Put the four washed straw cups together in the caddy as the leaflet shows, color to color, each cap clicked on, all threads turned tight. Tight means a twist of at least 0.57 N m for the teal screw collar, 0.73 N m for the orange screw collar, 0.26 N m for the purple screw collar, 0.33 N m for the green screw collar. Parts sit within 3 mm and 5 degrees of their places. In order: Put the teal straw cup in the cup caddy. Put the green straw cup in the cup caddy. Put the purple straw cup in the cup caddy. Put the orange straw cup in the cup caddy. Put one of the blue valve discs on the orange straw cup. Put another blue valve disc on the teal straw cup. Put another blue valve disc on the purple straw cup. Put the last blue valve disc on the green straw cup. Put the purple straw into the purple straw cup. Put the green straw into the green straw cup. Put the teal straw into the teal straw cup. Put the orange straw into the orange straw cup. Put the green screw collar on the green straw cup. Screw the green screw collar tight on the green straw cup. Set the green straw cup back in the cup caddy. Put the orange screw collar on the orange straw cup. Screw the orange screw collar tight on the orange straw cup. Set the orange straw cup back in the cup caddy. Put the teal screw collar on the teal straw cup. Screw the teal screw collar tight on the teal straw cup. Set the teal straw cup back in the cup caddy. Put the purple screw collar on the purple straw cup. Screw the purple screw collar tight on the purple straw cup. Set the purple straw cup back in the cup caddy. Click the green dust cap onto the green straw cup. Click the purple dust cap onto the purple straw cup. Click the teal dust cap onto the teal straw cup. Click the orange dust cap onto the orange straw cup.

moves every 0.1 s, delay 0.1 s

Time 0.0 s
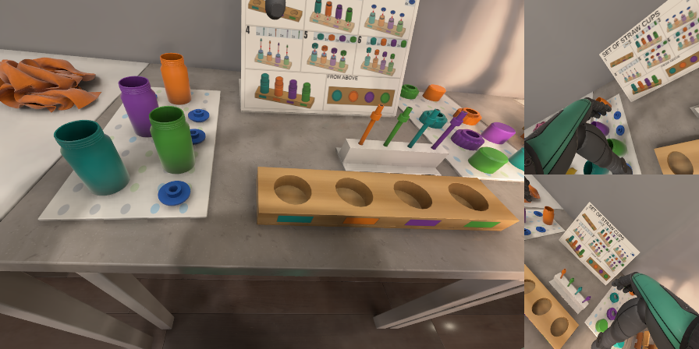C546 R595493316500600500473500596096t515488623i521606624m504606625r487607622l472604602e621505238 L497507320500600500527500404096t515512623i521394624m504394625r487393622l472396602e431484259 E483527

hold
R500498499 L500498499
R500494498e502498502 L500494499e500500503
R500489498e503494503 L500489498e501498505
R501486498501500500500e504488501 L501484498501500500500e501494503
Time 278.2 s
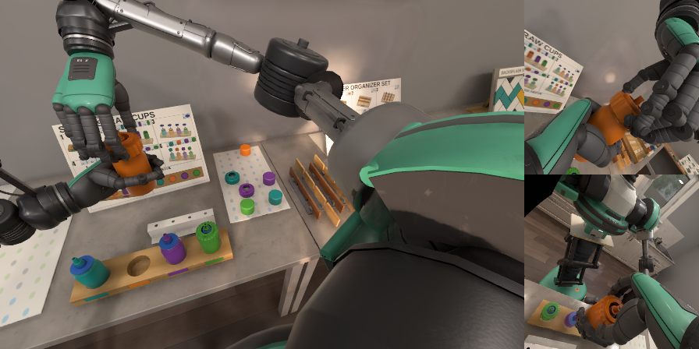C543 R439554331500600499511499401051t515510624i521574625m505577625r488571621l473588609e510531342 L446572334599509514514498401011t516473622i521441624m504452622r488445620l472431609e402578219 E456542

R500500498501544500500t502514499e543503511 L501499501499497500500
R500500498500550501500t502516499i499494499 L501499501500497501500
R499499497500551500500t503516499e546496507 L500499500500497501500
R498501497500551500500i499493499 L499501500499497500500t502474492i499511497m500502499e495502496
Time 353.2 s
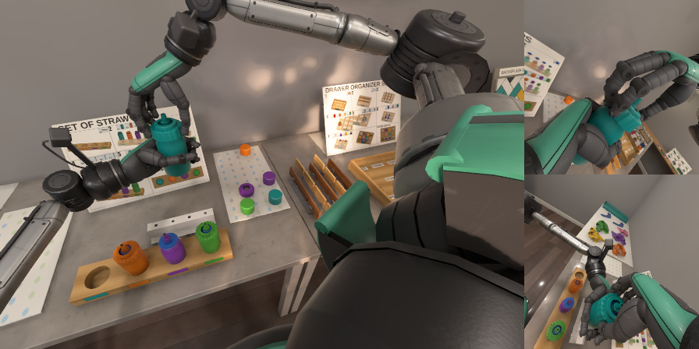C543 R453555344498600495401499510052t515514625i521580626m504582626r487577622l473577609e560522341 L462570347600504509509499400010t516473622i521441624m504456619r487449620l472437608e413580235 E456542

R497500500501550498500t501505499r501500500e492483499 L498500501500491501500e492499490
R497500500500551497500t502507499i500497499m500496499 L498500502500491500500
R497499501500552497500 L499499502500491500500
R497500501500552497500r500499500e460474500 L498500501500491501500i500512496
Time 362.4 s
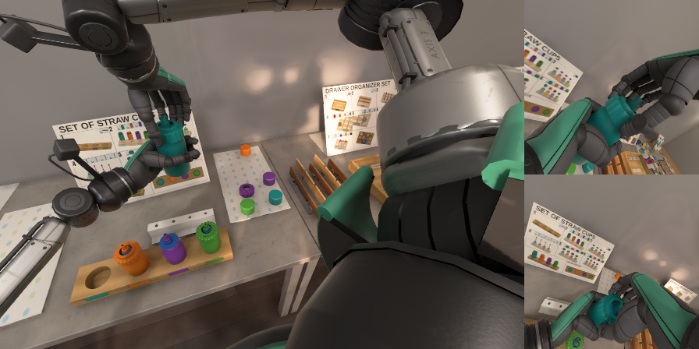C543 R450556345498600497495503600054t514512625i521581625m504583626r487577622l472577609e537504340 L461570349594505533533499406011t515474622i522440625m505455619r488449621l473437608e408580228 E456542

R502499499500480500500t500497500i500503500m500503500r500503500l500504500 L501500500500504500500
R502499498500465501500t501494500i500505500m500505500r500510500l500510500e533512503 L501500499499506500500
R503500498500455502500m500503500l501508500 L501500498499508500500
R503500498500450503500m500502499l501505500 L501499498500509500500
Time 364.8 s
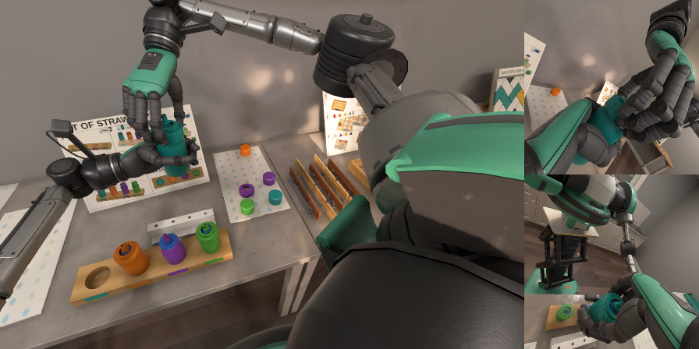C543 R454556346499600494475494403050t515516624i521580625m504582625r487577622l472579609e533524346 L462570345599503484484499401010t516474623i521442624m504455619r488450619l473437608e417574245 E456542

R501499498500532498500t501508499i499494499m500495499 L501499501500494501500
R501499498500543498500t501506500i499495500m500496500e542499497 L501499501500492501500
R500499497500550498500t502505500i499497500m500497500 L501499501500491500500
R499500497500552498500t501505500 L500499501500491500500e492505487
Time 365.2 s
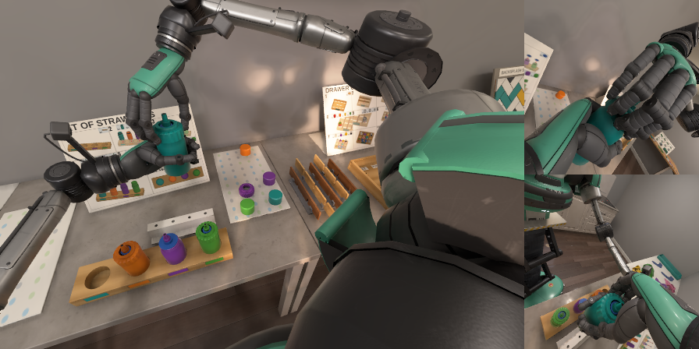C543 R454556345499600495424496435052t514514625i521580625m504582625r487575622l472576609e549522344 L462570346600504494495499400010t516474623i521442624m504455619r487450619l473437608e415577240 E456542

R498500498500552498500t501504500 L499499501500491501500
R497500498500551498500 L498500501500491501500
R497500499500550498500t501506500e516492493 L498500501500491501500
R497500499501550498500t502506499 L499499502500491501500t500475493r500501500l501503499
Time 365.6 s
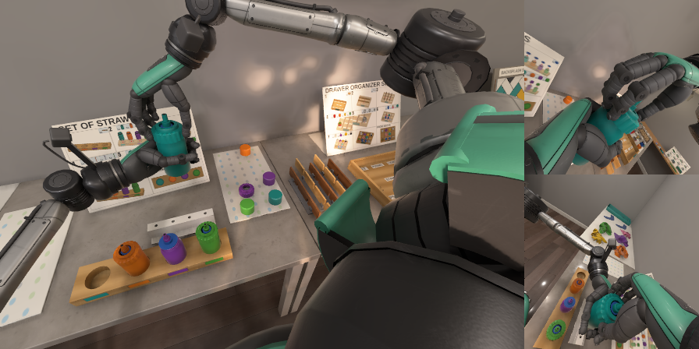C543 R453556344499600495400499506052t514514625i521579625m504582625r487575622l472576609e560521341 L462570347600505507507499400010t516474623i521442624m504455619r487450619l472437608e412579235 E456542

R497500499501550498500 L499499502500491500500
R497500500500551498500e482478499 L499500501500491500500
R496500501500552497500 L498500502500491501500
R496500501500553497500 L498499502500491501500
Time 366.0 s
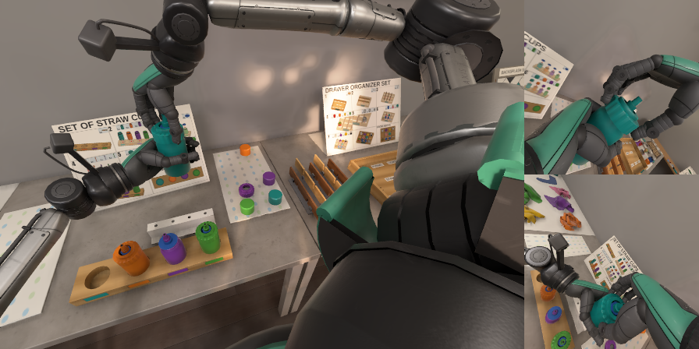C543 R451556345498600496432502573052t515514624i521580625m504582625r487575622l472576609e554512341 L461570348598505521521499402010t515474623i521442624m504455619r487450620l472437608e410580231 E456542

R497500501501551497500t501504500i500498500m500498500e456474498 L498499502500491500500
R498500501501544497500t500501500i500499500m500499500r500499500 L500500501500492500500
R499499501501534497500t500499500i500501500m500501500r500501500l500501500 L500499501500494500500
R500500501500519498500t500498500i500501500m500501500r500502500l500502500
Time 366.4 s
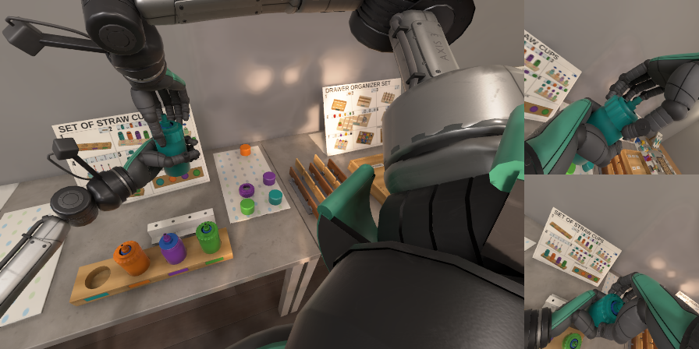C543 R451556345499600497490503599053t514513624i521580626m504583626r487576622l472576609e538504340 L461570349595505532532500405010t515474623i521442624m504455619r487450620l472437608e408580229 E456542

R501500500500503499500t500498500i500502500m500502500r500502500l500503500
R501500499500486501500t500497500i500503500m500503500r500502500l500503500e513502501 L501500500499503501500
R502499498500471502500t500493500i500506500m500506500r500508500l500508500 L501500499499505500500
R503499498500459502500t501494500r500510500l501509500 L502500498500507500500
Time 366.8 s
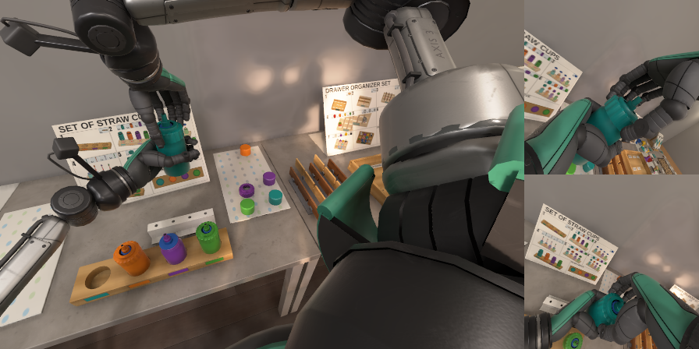C543 R451557345498600497474503596060t514510624i521584626m504586626r487580622l472581609e542506340 L461570349595505529529499404010t515474623i521442624m504455619r487450620l472437608e408580229 E456542

R503500498500451502500t501496500m500502500 L502500498500509500500
R503500498501448502500m500499500l501502500e540525500 L501499499500509500500
R503500499501448503500l500501500 L500499499500509500500
R503499500500449503500l500502500 L500499498500509500500
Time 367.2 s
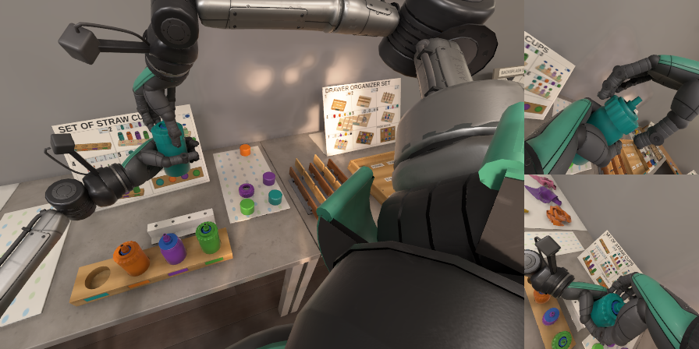C543 R452557344499600497420501560067t515506624i521587626m504588626r487588622l473587609e555513341 L461570348598505518518499402010t515474623i521442624m504455619r487450620l472437608e410580231 E456542

R503499501499451503500 L500499497500509500500i500509498m501501499r501500500
R503499501499451503500t500501500e501509502 L500500498500509499500
R502500501500450503500 L500500498500509499500
R502500502500450503500 L500500498500508500500i499511497r500502499
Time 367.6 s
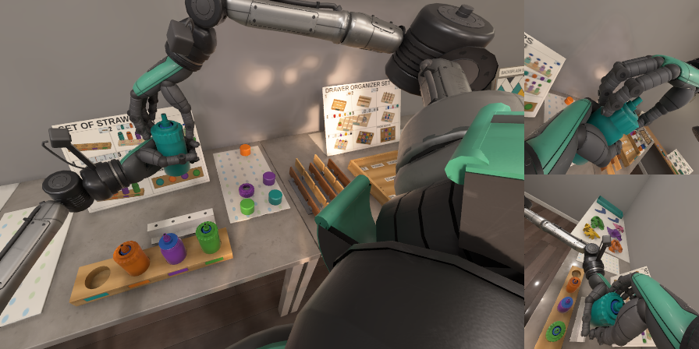C543 R453556344498600496402498480066t515506624i521587626m504588626r487588622l473590609e559521342 L461570346600504503503499400010t515474623i522441624m505456619r488449620l472437608e413579237 E456542

R502500502500449502500 L500499498500508500500m500500501
R501500502500448502500 L500499498500509500500
R500500502500448502500t500503500i500498500m500498500r500498499l500499500e455499506 L500499498500509500500
R500500502499454502500t500506500i500495500m500495500r500496499l500496500 L500500498500508500500
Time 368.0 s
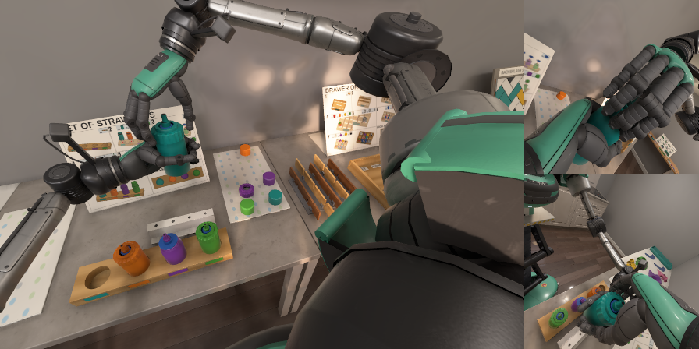C543 R454557345498600495444495417065t515507624i521587626m504587626r487587622l473589609e543523345 L462570345599504490490499401011t515474623i521441624m505455620r488449620l472437608e416576242 E456542

R500500501500463501500r500495500 L500499498500507500500
R501500500500478500500t500505500i500495500m500495500r500495500l500496500
Rt500502500i500499500m500499499r500494500l500495500
Rt500511499i499494499m501497499 Li500509498m500501499r500501500
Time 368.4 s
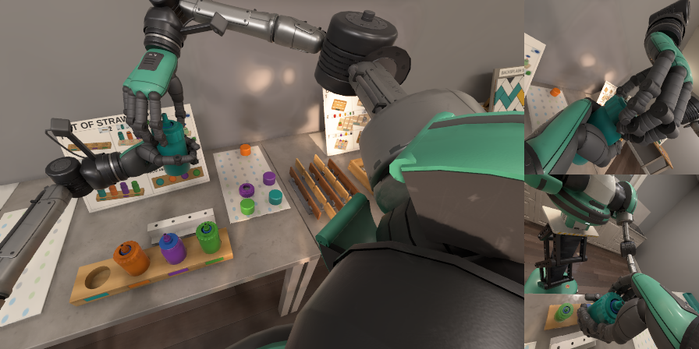C543 R454556346499600494476494403055t515512624i521582626m503583626r487582622l473584609e533523345 L462570345599503484484499401011t515474623i521441624m505455620r488449620l472437608e417574245 E456542

Rt501522497i499489499m501494499
Rt501524496i499487499m501493499 Li500510497
Ri500486499m500490499l500499500 Li499512496
R500499499500501500500t501517497i500488499r500496500l500496500
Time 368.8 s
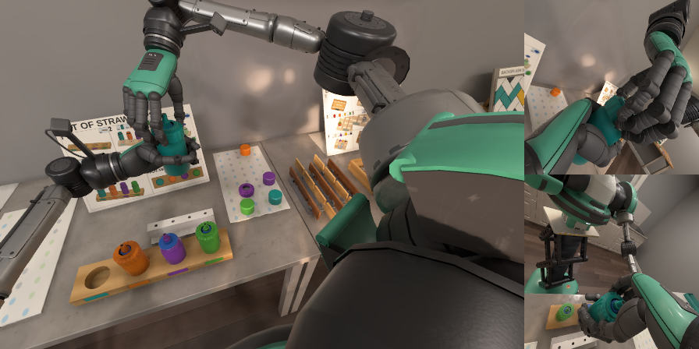C543 R454557346499600494476494403050t515517624i521581626m504583625r487578621l473581609e532523345 L462570345599504484484499401010t515474623i522441624m505455619r487449620l472437608e417574245 E456542

R500499499500513499500t501513498i500490499m500492499 L500500500500498500500
R500499498500527499500t501510499i499493499m501494499e526497500 L500500501500495500500
R500499497500539499500t501507499i499495499m501495499r500499500 L501500501500493500500i499508498
R500499497500548498500t502505499i499496499m500496499 L501499501500492500500
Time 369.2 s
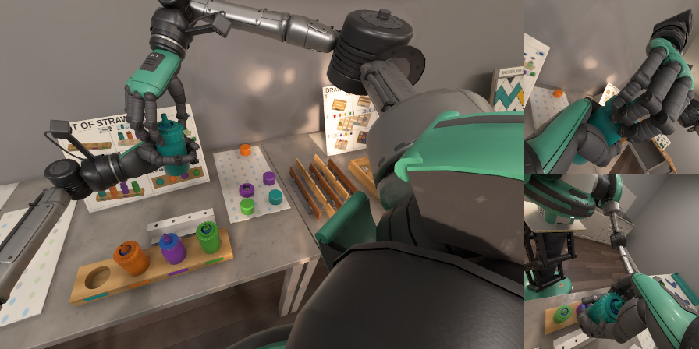C543 R454557345499600494451495413051t513515624i522580625m504582625r487576621l473577609e538522345 L461570345599504488488499401010t515474623i522442624m505455619r487449620l472437608e417575243 E456542

R499499498500552498500t504504500i499498500e544496492 L501499501500491501500
R498499498500553498500i499500500m499497500r501500500 L501499501500490501500i499511497
R497499498500552498500t503504500 L500499500500490500500
R497499498500550499500t502507500i499498500m500496500r500499500 L499500501500491500500e493504487
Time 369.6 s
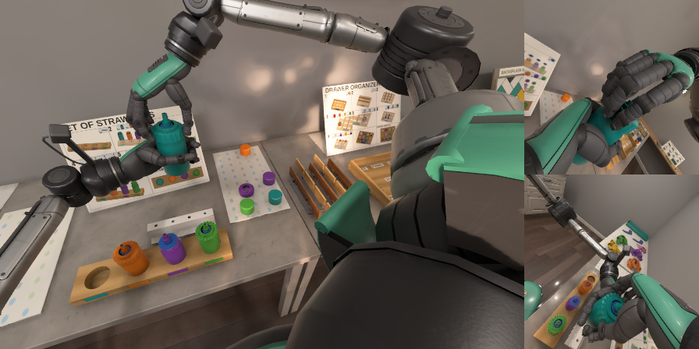C543 R453557344499600495402498480052t515514625i521580625m504582626r488576622l473577609e558521342 L462570347600504503503498400010t515473622i521440624m505455619r487449620l472437608e414579237 E456542

R497499499500550499500t502508499i500497500 L499500502501491501500
R497499500500550498500t501507499 L499500502501491501500
R496499500500551497500t501506499 L499500501500490500500
R496499501500552497500t501504500i499499500e475475500 L499499501500490500500
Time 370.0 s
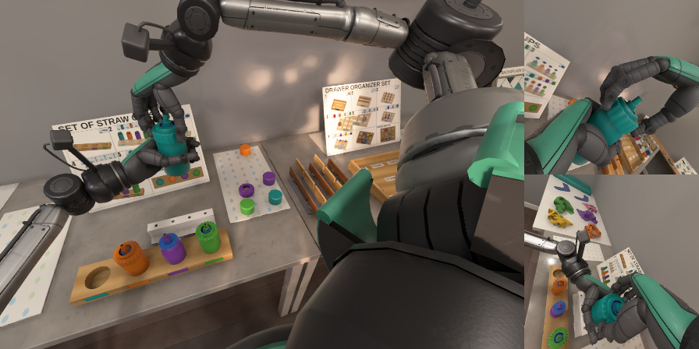C543 R452557344499600496415501552051t515515624i522579625m504582626r487577622l473577609e558516340 L461570348599505516516499401010t515473622i521440624m505455619r487449620l472437608e411580233 E456542

R496499502500553498500m499497499e466471499 L498499501500490500500
R497500502500553498500t502503500i499500500e458471497 L498499501500490500500
R498500502500547498500t500502500m500499500r500499500 L499499502500491500500
R498500501500539498500t500501500i501500500m501501501r500501500 L499500501500493500500
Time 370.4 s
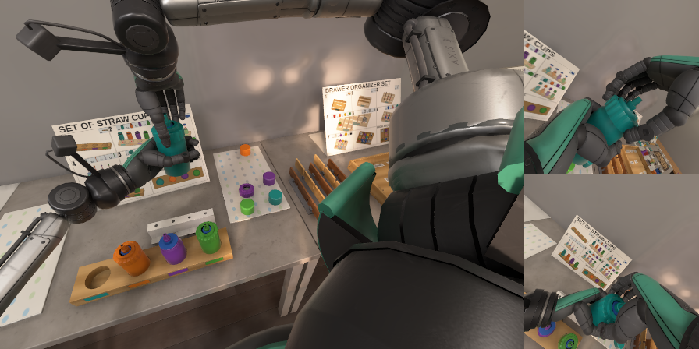C543 R451557345498600497474503596052t516514625i521579625m504582625r487576622l473577609e543505340 L461570349595505529529499404010t515473622i521441624m505455619r487449620l472437608e408580229 E456542

R499500501500525498500t499499500i501501500m501501500r500502500l500501500 L499500501500496500500
R500500500500510499500t500498500i500501500m500502500r500502500l500502500
R501500499500493500500t500498500i500502500m500502500r500502500l500503500 L501500500500501500500
R502500498500479501500t500496500i500504500m500504500r500504500l500505500e521505502 L501500500500503500500
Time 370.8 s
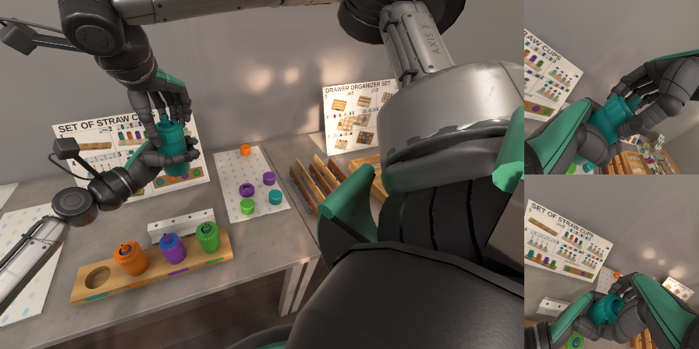C543 R451557345499600497491503600056t515512625i522581625m504585626r487579622l473579609e537503339 L461570349595505532532499405010t515473622i521441624m505455619r487449620l472437608e408579229 E456542

R502499498500467502500t500494500i500506500m500505500r500509500l501508500 L502500499500506500500
R502499498500458502500m500502500 L502499498500508500500
R503500498500454502500l500504500 L501499498500508500500
R503500499500453503500e536523500 L500499499500508500500
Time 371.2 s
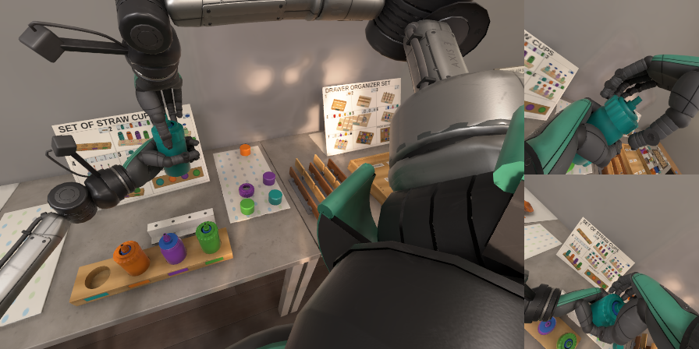C543 R451557344499600497438502578066t515507625i522587625m504588626r487587622l473587609e552511341 L461570348597505522522499403010t515473622i521441624m505455619r487449620l472437608e410581231 E456542

R503500499500458503500m500499499l499501500 L501499499500507500500
R502499500500465503500l500502500 L500499498500506500500
R501499500500478502500 L500500498500504500500
Rl500502500
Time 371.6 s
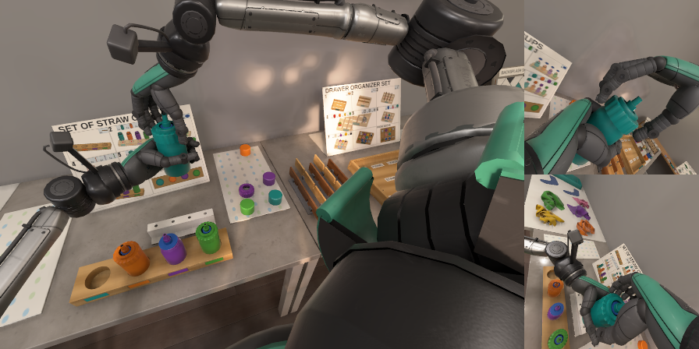C543 R452557344498600496407499537066t515506625i522587625m504587625r487588622l473589609e560517340 L461571347599505513514499401010t515473622i521441624m505455619r487449620l472437608e412580233 E456542

R500499499500498500500
R500500499
hold
hold
R501499503499501501500 L500499500
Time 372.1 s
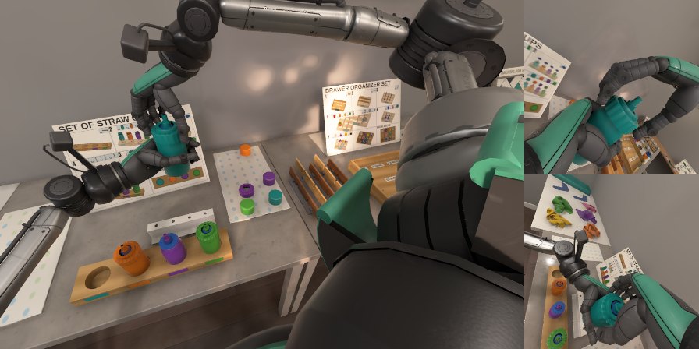C543 R452557344498600496407499536066t515506625i522587625m504587625r487588622l473588609e560518340 L461570348599505513513499401010t515473622i521441624m505455619r487449620l472437608e412580233 E456542

R502499505499501502500t500502500i499497500m500497500r500497500l499500500
R502499503499500502500t500505500i499495500m500495500r500495500l500497500
Rl500498500
Rt500504500i500495500m499495500r500495500l500500499
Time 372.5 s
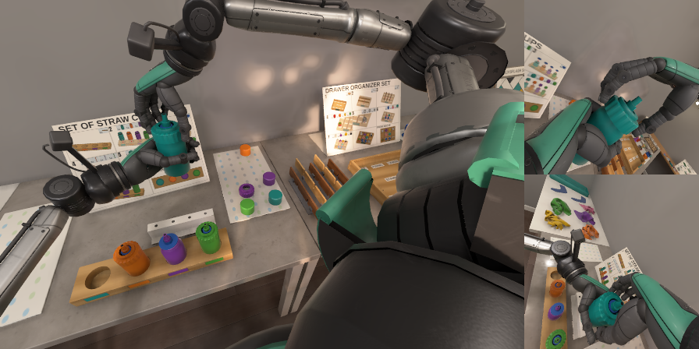C543 R452557345496600495407498536060t515509625i521583625m505583625r487584622l473585610e562519340 L461570348599505513514499401010t515473622i521441624m505455619r487449620l472437608e412580233 E456542

Rt500504500i500495500m499495500r500495500
Rt500504500i500495500m500495500r500495500l499503498 Lt501476494i500512497r500501500l502503500
Rt500499500i501500500m501500500r500495500l499508498
Rt501513498i500494499m500497499
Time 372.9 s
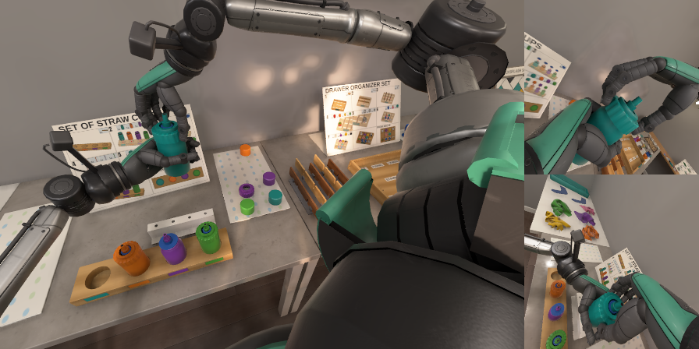C543 R452557345496600495407498536054t515511625i521580626m504580625r487578622l474583611e562519340 L462570348599505513513499401011t515474623i521441624m505455619r487449620l472437608e412580233 E456542

Rt502527495i500487498m500494499l499505499 Li499510497
Rt503536491i499481497m500490498
R500499500500501500500
R500499500500507500500t502535491i499478496m500486497r500497500
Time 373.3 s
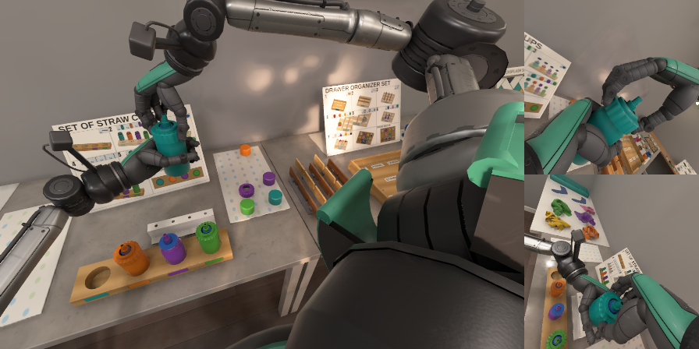C543 R453557345496600495407498536051t515515624i521580625m504581625r487576622l472589609e562519340 L461570348599505513514499401011t516474623i521441624m505455619r487449621l472437608e412580233 E456542

R500499500499512499500
R500500500499514499500t504534491
R500500500500513499500
R500500500500513499500t509535491
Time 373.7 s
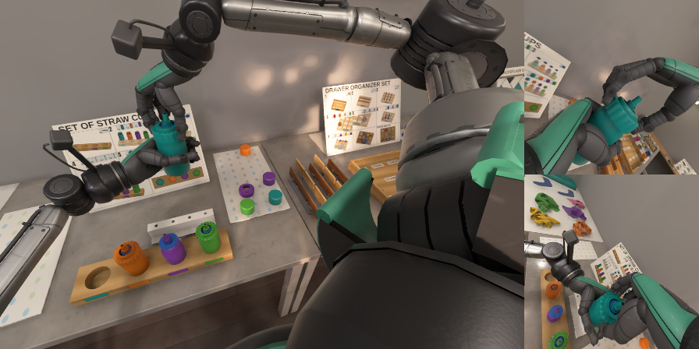C543 R452557345495600494413499549050t511515624i522579625m504581625r487573622l472589609e561518340 L461570348599505513513499401010t516474623i521440624m505455619r487449621l472437608e412580234 E456542

R500499500499513499500e494491499
R500499500499514499500
R500500500500515499500t512535491
R500500500500510499500 Li500512496
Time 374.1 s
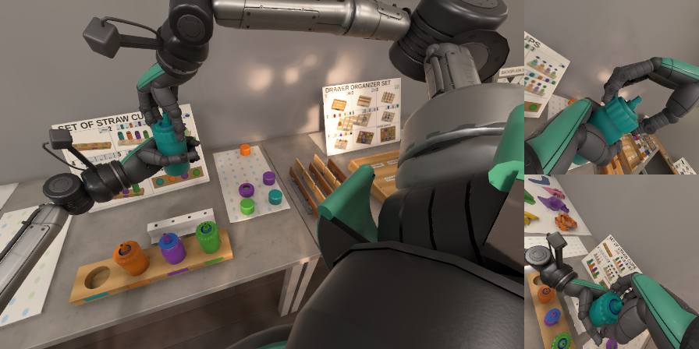C543 R452556345495600494423500564050t509515624i523579625m504581625r487573622l472589609e559515340 L462570347599505512512498401011t516474623i521440624m505455619r487449621l472437608e412580234 E456542

Rt515535490
R500500501500502499500
Rt516536490i496480496 Lt500476493i499509498
hold
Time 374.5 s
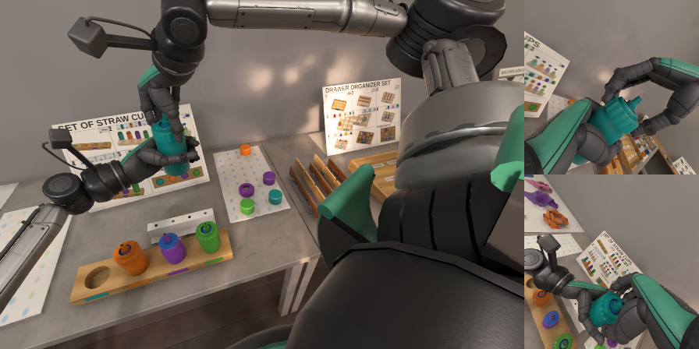C543 R452556345496600495428501570049t509515624i524578626m504581625r487573622l472589609e557513340 L461570347599505511512498401010t516474623i522442623m505455619r487449621l472437608e412580234 E456542

Rt517536490
R501500500500503500500
R501500500499509499500
R500500500499514499500t517536490i496479496 Lt500477494i499512497l503503499
